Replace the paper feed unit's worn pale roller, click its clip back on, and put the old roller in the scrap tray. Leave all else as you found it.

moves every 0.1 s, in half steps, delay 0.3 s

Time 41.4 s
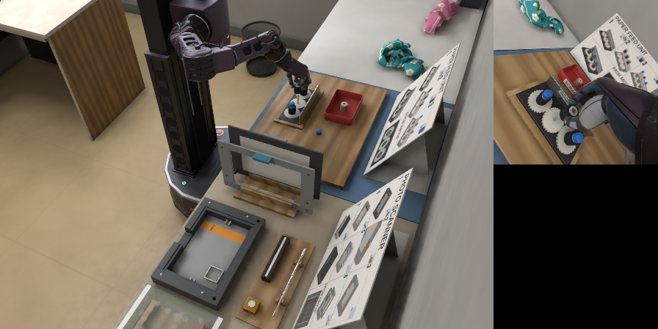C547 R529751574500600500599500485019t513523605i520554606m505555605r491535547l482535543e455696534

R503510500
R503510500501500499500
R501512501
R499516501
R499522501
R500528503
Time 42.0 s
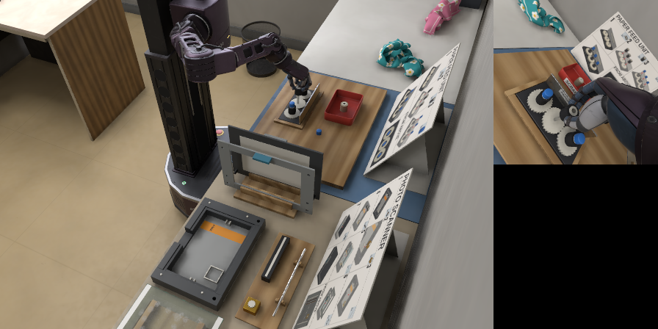C547 R530753573500600500599500485019t513523605i520554606m505555605r491535547l482535543e455697534

R500528503
R500528503
R500526500
R501522501
R501512501
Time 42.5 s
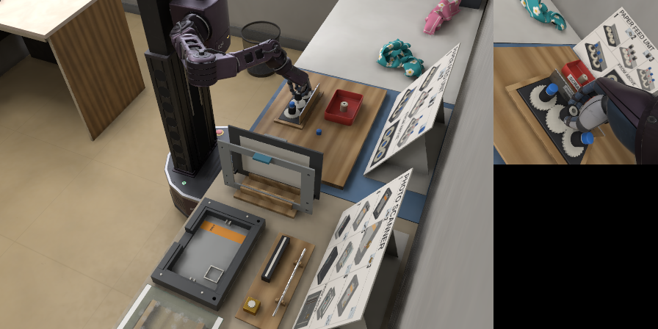C547 R530760573500600500599500485019t513523605i520554606m505554605r491535547l482535543e457701533

hold
hold
Rt500509498i499495499m500497499r500501500
R501498501t500503499i500498499m500499499
R501494501t500499500i500501500m500501500r500499500
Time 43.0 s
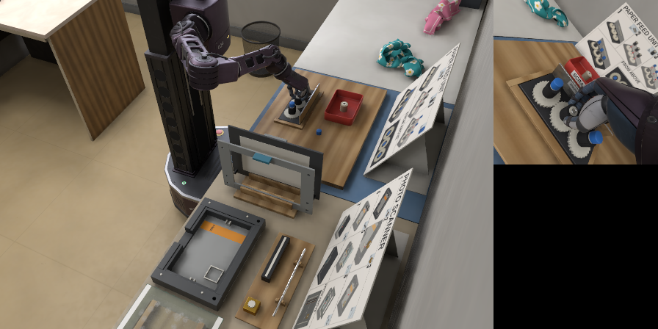C547 R530764573500600500599500485019t513522605i520553606m505554605r491535547l482535543e457703533

R500490503t500497500i500503500m500503500r500499500e496486502
R499472501t500496500i500505500m500505500
R500452500t500495499i499508499m500506500r500500503l500499503
R505434489t500498499i499506499r500499503
R512432473t500500499i500503500r500499506l500498505
R524450443t500501500l500500503
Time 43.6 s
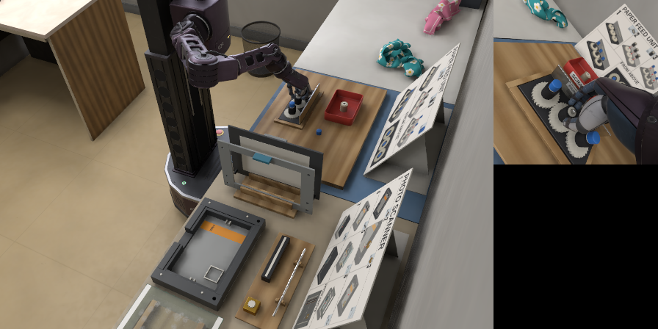C547 R530760573500600500599500485027t513518605i521557606m506558605r492535547l482535543e456699533

R534476417i500499500
R539494405r500500502l500500501
R541502404r500500502l500500501e504508498
R538518410497502500500
R534534420l501500501
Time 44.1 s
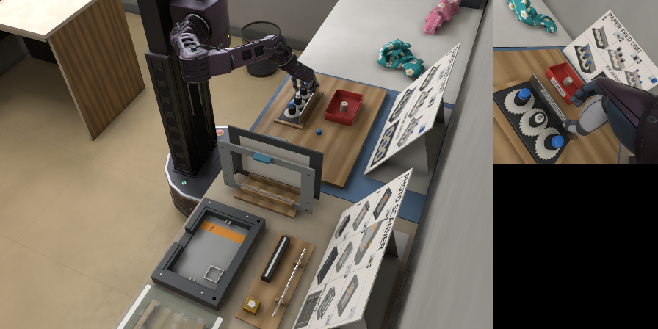C547 R536748559500600500599500485032t513517604i520561605m506561605r492534553l481534548e452698533

R524554443l501499501
R512566470
R504560490
R500542500
R499524504
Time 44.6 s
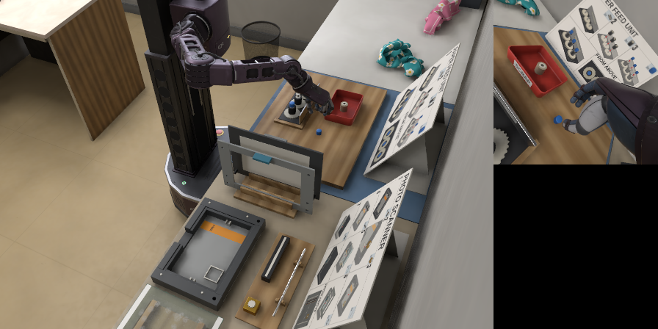C547 R544757539500600500599500485031t513517604i520561605m506561605r492534555l482533549e456704532

hold
hold
hold
hold
R500512500t500502500m500499500
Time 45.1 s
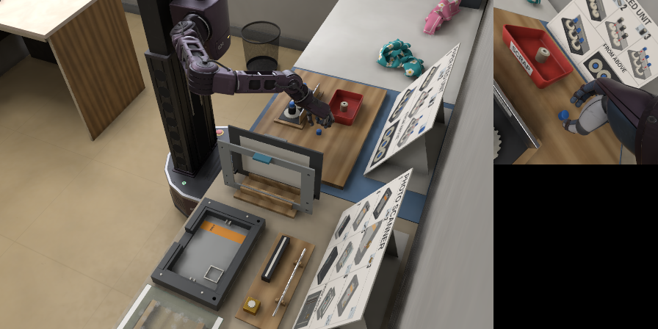C547 R544765538500600500599500485031t513517604i520561605m506561605r492534555l482533550e456707532

R500526500t500506499i500497499m500497499r500500499l500500499
R501532501t500501500i500499500m500499500r500501500l500500501
R500526503t500504500i500498500m500498500r500500499l500500499
Rt500499501i500501501m500500501r500500501l500500501
R497504503t500504500i500499500m500498500r500500499l500500499
Rt500501500m500499500r500500501l500500501
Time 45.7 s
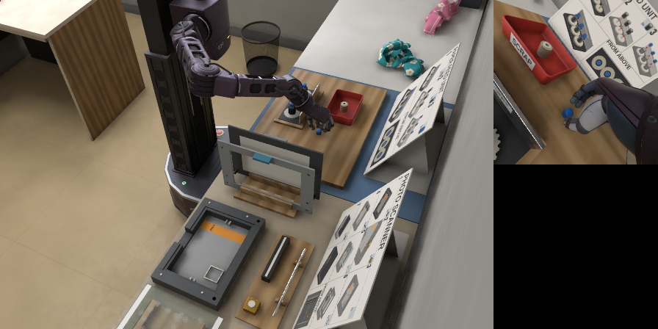C547 R545770538500600500599500485027t513520604i520559605m506560605r492534555l482533550e457709532

Rt500506499i500496499m500497499r500500499l500500499
Rt500501500i500499500m500499500r500500501l500500501
Rt500503500i500497500m500496500
R500500503i500497501m500496501
Rt500502500m500496500
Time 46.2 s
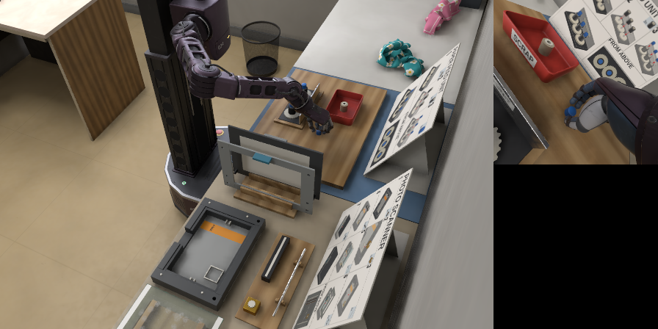C547 R544771538500600500599500485020t513525604i520557605m505557605r492534555l482533549e457710532

Rt500503500i500496500m500495500
Ri500494500m500495500
Rt499498501i500494500m500499500
Ri500494500m500501499
Rt500504499i500499499m500497499
